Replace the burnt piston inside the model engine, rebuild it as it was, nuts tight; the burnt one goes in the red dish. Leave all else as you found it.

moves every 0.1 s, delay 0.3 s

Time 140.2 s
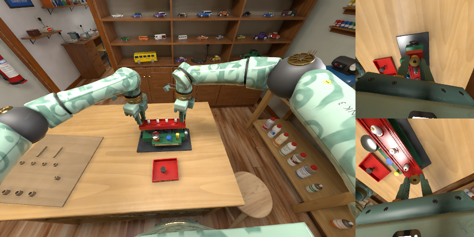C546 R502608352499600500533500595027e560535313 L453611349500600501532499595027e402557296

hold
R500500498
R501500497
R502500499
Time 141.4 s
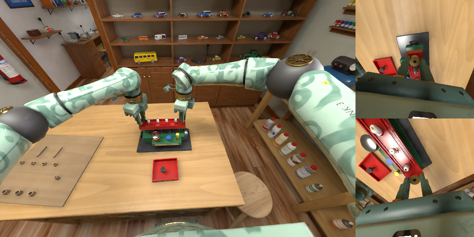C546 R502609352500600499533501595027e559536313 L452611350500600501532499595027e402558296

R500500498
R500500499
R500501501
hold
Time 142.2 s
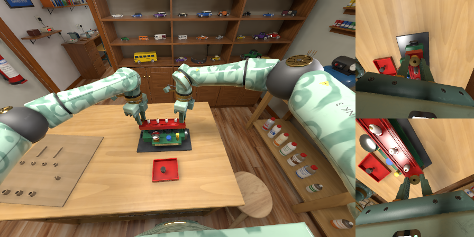C546 R502609352500600500533500595027e560536313 L453611350500600501532499595027e402557296

R499501500 L499500499
R499503500 L499502499
hold
L499503499
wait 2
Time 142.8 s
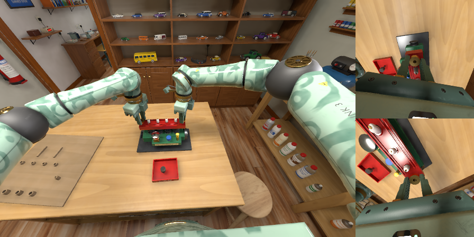C546 R502610352500600500533500595027e560537313 L452611350500600501532499595027e403558296

R499501501500519500500 L499503499500520500500
R499501501500540500500 L499502499500541500500
R499501501500551500500 L499502499500551501500
R499501501500555500500 L499502499500555501500e503513498
R499501501500556499500 L499502499499556500500
R499501501500557499500 L499502499499557500500
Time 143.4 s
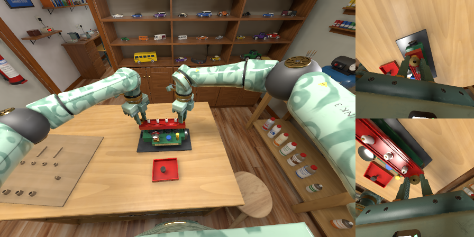C546 R502610352500600500558500581027e560537313 L452611350500600501558499582027e403559296

R499501501501556500500 L499502499500557500500
R499501501501556499500 L499502499500556501500
R499501500500557499500 L499502499500556501500e505513498
R499501500500556500500 L499502499499556501500
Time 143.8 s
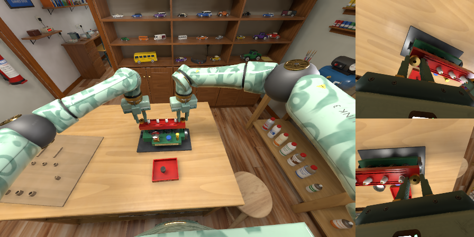C546 R502610352500600500599500512027e560539313 L453611350500600501599500512027e404564295

R499501500500556500500 L499502499499557501500
R499501500500557499500 L499502499500557501500
R499501500500557499500 L499502499500557500500e506513497
R499502500500557500500 L499502499500557500500
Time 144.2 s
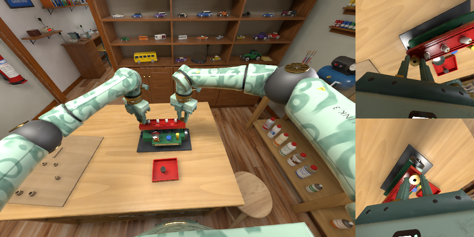C546 R502610352499600500575501434027e561541313 L453611350500600501575500434027e406568295

R499502500500556500500 L499502499500556501500
R499502501499554500500 L499502499500555501500e507512498
R499502501500546500500 L499502499500546500500
R499502501500535500510 L499502499500534500510
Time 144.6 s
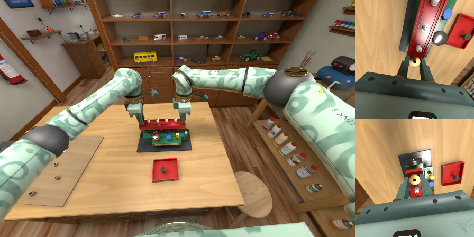C546 R502610352500600501499501400027e562543313 L453611350500600500500500400027e408573294

R499502501500519500507 L499502499500519500507
hold
hold
R500498499500497500500 L500499499500497500500
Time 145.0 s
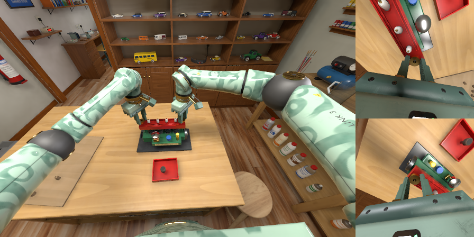C546 R502610353500600501437500422037e562545313 L453611350500600501437500422032e410576293

R500495499500480500500 L500496500500480500500
R500492499500462501500 L500492500500462500500
R500491499500451501500 L500490499500451500500e494485504
R500490499500446500500 L500490499500446500500e494485504
